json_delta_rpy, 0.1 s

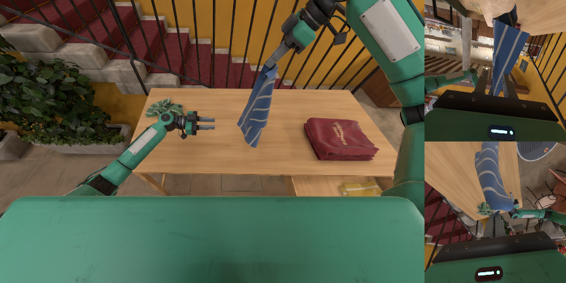R 590 -189 1356, 10 46 -88, -98 22 0, 2. L 554 0 1088, 0 -100 -5, 100 0 0, 33. Base. Head 0 57. Camera 126 -1 1606, 54 0 -84, 0 -100 0

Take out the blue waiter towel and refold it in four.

{"right": {"position": {"x": 0.5, "y": 0.5, "z": 0.1}, "rotation": {"roll": 0.1, "pitch": 0.0, "yaw": 2.3}, "grip": 0.01}, "left": {"position": {"x": -0.9, "y": -3.5, "z": -0.5}, "rotation": {"roll": -0.9, "pitch": 0.1, "yaw": 0.0}}}
